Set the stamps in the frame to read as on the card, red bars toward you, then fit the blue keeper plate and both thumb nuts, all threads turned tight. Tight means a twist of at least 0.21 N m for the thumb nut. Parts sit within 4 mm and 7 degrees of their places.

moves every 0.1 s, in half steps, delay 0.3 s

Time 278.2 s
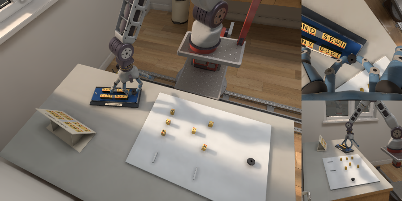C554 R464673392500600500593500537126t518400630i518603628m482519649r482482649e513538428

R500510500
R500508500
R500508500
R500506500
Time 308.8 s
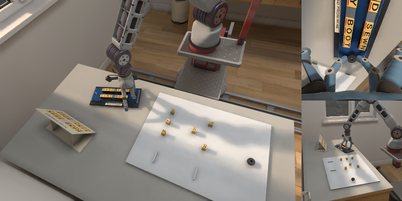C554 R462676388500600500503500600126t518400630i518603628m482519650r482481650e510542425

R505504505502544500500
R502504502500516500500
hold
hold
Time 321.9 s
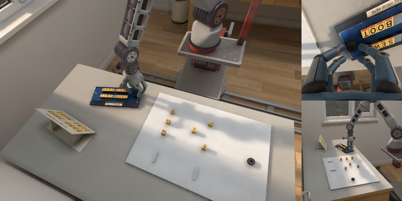C554 R469677392500600500412500548031t518477647i518524647m482523647r482477647e513539427

Rt500501499i500499499m500494499r500506499
Rm500494499r500506499
Rm500494500r500506500
Rr500505500
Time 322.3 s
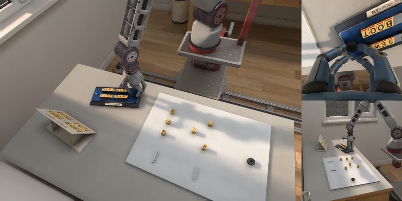C554 R469677392500600500412500548023t518481648i518520648m482517647r482483647e513539427

Ri500499500m500496500r500505500
R500500500m500495500r500506500
Rm500495500r500505500
Rm500497500r500502500
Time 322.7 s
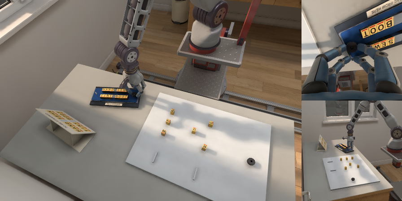C554 R469677392500600500412500548025t518481647i518521647m482511647r482490647e513539427

Rt500512496i500483494m500485492r500515492
Rt500522490i500468485m500471481r500529481
Rt500530484i500458475m500462471r500538470
Ri500460476m500464473r500537472
Ri500459476m500464473
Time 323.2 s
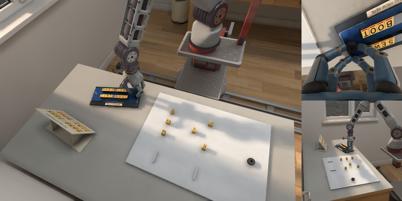C554 R469677392500600500412500548023t518481646i518520647m482507647r482494647e513539427

hold
hold
R502498500500510500500
R502498498500522500500
R504500497500536500500
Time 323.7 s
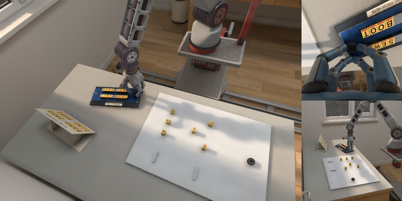C554 R469677392500600500412500548019t518483646i518518646m482505645r482496645e513539426

R505500495500544500500
R505498495500546500500
R505498495500546500500
R505500495500548500500
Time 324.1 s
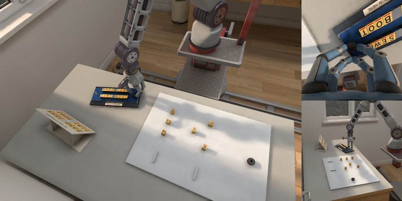C554 R469677391500600500420500560019t518483646i518518646m482505645r482496645e513539426

R503500495500548500500
R503498495500548502500
R503498493500548502500
R503500493500548500500
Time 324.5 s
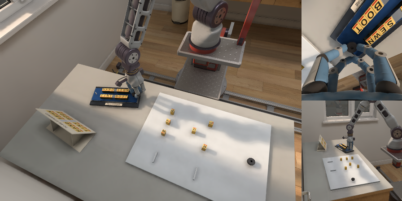C554 R470677390500600500445500583019t518483646i518518646m482505645r482496645e513539426

R501500494500548500500
R501498494500548500500
R501498494500546500500
R501500496500536500500
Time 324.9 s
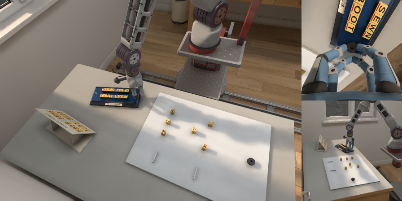C554 R471677389500600500476500597019t518483646i518518646m482505645r482496645e514539425

R502500498500524500500
R500498498500518500500
R500498500500516500500
R500500500500516502500
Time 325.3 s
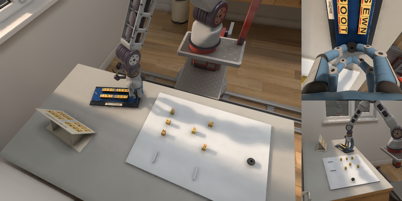C554 R471677387500600500509500600019t517483646i518518646m482505645r482496645e514539424

R500500500500516502500
R502498500500514500500
R500498500500512500500
R500500500500510500500
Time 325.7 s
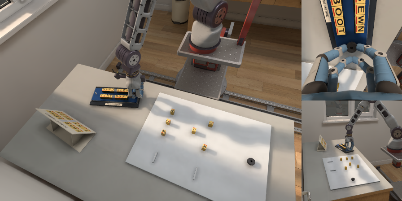C554 R471677387500600500518500598019t517483646i518518646m482505645r482496645e514539424

R500500500500510500500i499460476
R500498500500510500500i499460476
R500498500500510500500i499460476
Ri498460476
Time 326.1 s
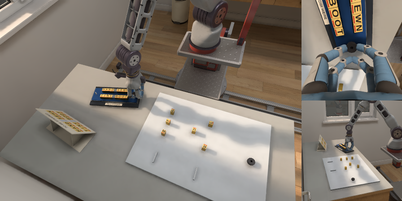C554 R471677386500600500526500597019t517483646i518518646m482505645r482496645e514540424

Ri498460476
Ri498460476
Ri498460476
Rt501510496i499480491
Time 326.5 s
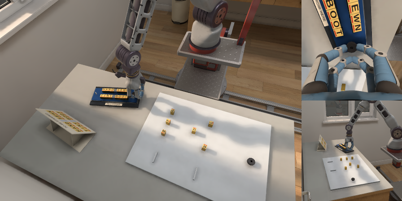C554 R471677386500600500531500595019t517483646i518518646m482505645r482496645e514540424

Rt500489500i500509500
Rt500486499i500508499
Rt500485499
R500500500500502500500t500496500i500507500
Rt501504501i500502501
Rt501507501i500499501
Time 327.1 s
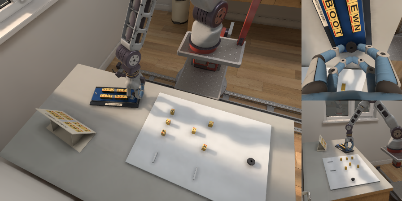C554 R471677386500600500531500595038t517470645i518524645m482505645r482496645e514539424

Rt501505501
hold
hold
hold
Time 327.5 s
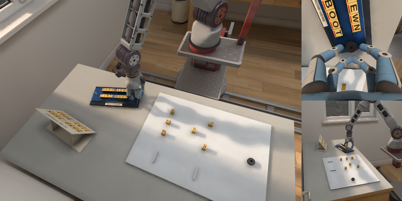C554 R471677386500600500532500595036t518474646i518526646m482505645r482496645e514539424

R500496500
R500492500
R500486500
R500482500
R500480500
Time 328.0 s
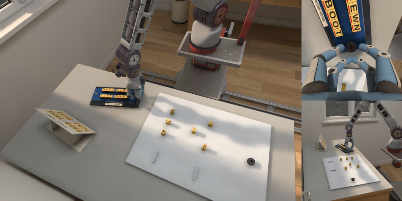C554 R471677386500600500532500595034t518475646i518525646m482505645r482496645e514539424

R500480500
R500484500
R500488498
hold
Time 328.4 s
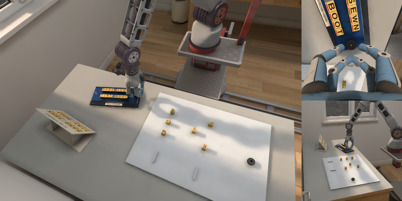C554 R471673386500600500532500595034t518475646i518525646m482505645r482496645e516538425

R500498500
hold
hold
Rt500479500i500515501m500502498r500499498
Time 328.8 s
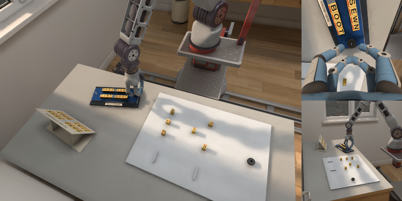C554 R471671386500600500532500595034t518475646i518525646m482505645r482496645e517536426

Rt500473501i500517502m500508500r500492500
Ri500517501m500509500r500492500
Rt500479498i500517500m500511502r500490501
Rt500476495i500517499m500512502r500489502
Rt500479495i500517498m500511501r500488501
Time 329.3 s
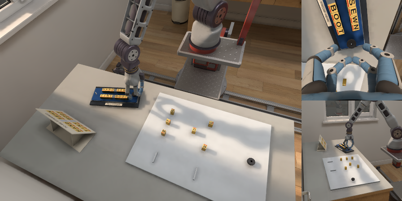C554 R471671386500600500532500595072t518451648i518540648m482511645r482491645e517536426

Rt500484496i500517497
Rt500490497i500517496m500504500
Rt500492498i500517495
Rt500492498i500517494
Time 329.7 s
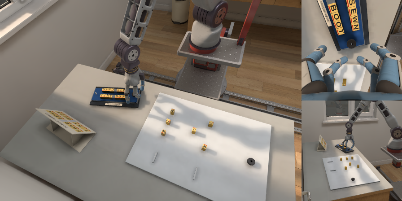C554 R471671386500600500532500595116t518427643i518559646m482523646r482478646e517536426

Rt500493498i500514495
Rt500493497i500510496
R500498500t500493497i500507497
R500486500t500493497i500506498
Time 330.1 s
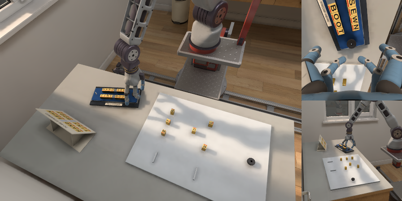C554 R471671386500600500532500595126t518417640i518577641m482524646r482476646e517536426

R503472495500496500500t500494497i500505498
R519464479500472500500t500494496i500505498
R538468460500446500500t500494496i500505498
R554478445500424500500
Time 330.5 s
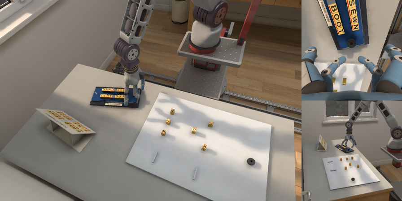C554 R471669386500600500532500595126t518408636i518587638m482524646r482476646e517536427

R563492438500414500500t500497498i500504498
R569500435500410500500t500497498i500504498
R571500435500410498500t500497498i500504498
R573500436500410498500t500497498i500504498
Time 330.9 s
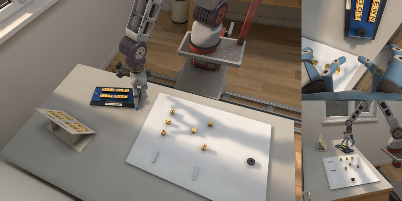C554 R481663376499600500482500598126t518402632i518593635m482524646r482476646e526533424

R573500436500410498500t500498498i500504497
R576500438500410498500i500505497
R578502440500410498500i500504497
R578502444500410498500t500501500i500504497
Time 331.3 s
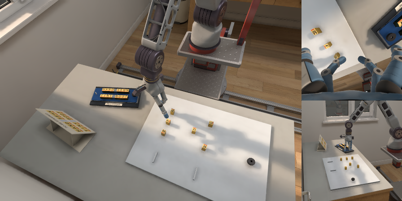C554 R495663364500600500431500573126t518398630i518597633m482524646r482476646e531533420

R579500446500410498500
R579498448498410498500t500501501
R579500450498410498500t500503502
R580500452500410498500
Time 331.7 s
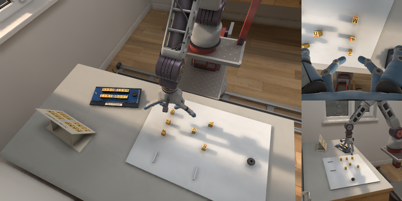C554 R514663351500600500400500507126t518399629i518603629m482524646r482476646e540535412

R580500454500410498500t500501501
R578500456500410498500t501500500
R575500458500410498500
R573502459500410498500t500499499
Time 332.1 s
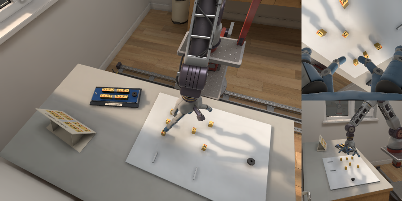C554 R529663342500600500412500452126t518401631i518603628m482524646r482476646e546536408

R573500459500410498500t500499499
R571500461500410500500
R569500461500410500500t500501500
R565502462500410498500t500501501
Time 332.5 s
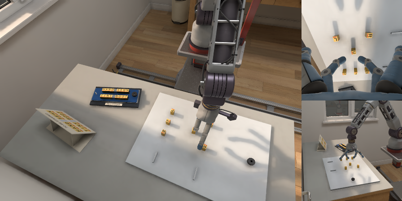C554 R546664332500600500468500405126t518400630i518603628m482524646r482476646e556539402

R563500462500410498500t500501501
R561500460500410498500
R558502459500410498500
R557500459500410498500
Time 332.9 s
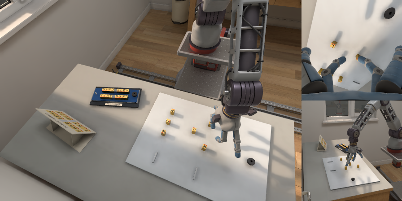C554 R560663324500600500532500405126t518401631i518603628m482524646r482476646e562542397

R556500457500410500500
R556500453500410500500
R554502453500410500500
R552508454500412498500
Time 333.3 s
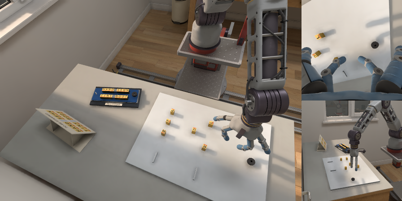C554 R571663317500600500579500438126t519401631i518603628m482524646r482476646e567545394

R546520455500420498500
R532542469500446500500
R514556486500474500500
R503550495
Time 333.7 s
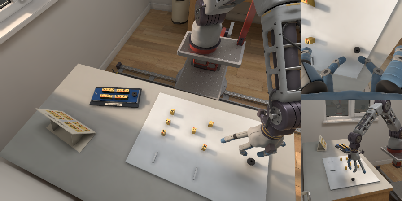C554 R583664307500600500600500498126t519401631i518603628m482524646r482476646e573552388

R500532500
R500516500
hold
R500500500
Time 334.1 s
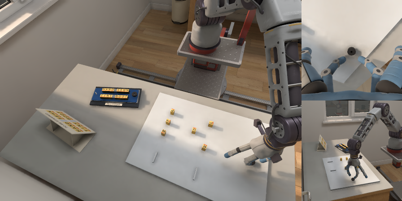C554 R586674304500600501599500516126t519401631i518603628m482524646r482476646e575559382

R500498500500498500500
hold
R500500500
hold
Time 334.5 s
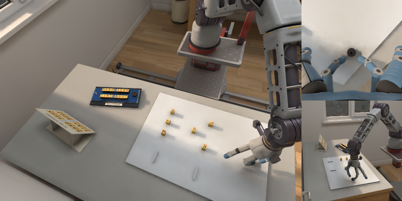C554 R586675304500600500599500516126t519401631i518603628m482524646r482476646e575560381

hold
R501502504500510500500
R501504508500520500500
R501506510500524500500
R501508510500524500500
R501516508500520500500
